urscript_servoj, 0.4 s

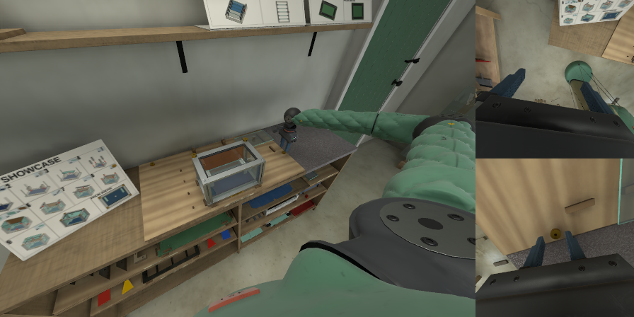R joints 63 78 -79 98 -98 75 -65, 671 -633 918, 0 0 -100, 100 -9 0, 41. L joints 23 112 -2 113 118 -102 21, 495 600 1435, 0 0 -100, 0 -100 0, 110. Torso joints 773. Base. Head -27 43. Camera 132 -38 1537, 65 -33 -69, -45 -89 0
servoj([1.0991, 1.3692, -1.3836, 1.7139, -1.7020, 1.3077, -1.1260]) # right
rq_move(161) # right
servoj([0.4084, 1.9615, -0.0301, 1.9700, 2.0675, -1.7751, 0.3645]) # left
rq_move(0) # left
set_torso([0.773])
set_base([0.000, 0.000, 0.0000])
set_head([-0.4696, 0.7560])

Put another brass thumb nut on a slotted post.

servoj([1.0911, 1.3722, -1.3847, 1.7008, -1.6993, 1.2981, -1.2377]) # right
set_base([0.000, 0.000, -0.0003])
set_head([-0.4672, 0.7554])
